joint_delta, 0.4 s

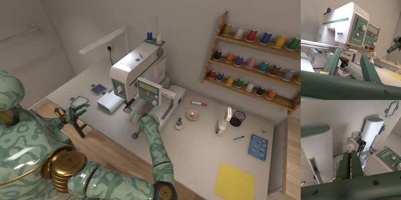R joints 72 74 -75 122 108 -53 39, 446 -218 283, 35 60 -72, -38 79 48, 5. L joints -5 55 -49 121 -108 -52 -18, 355 161 237, 79 -52 33, -56 -83 3, 44. Torso joints 383. Base. Camera 56 -559 1014, 56 37 -74, 54 -84 -1

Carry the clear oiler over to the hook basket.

R566342487438653336602495 L674381366315302355820500 B500500500
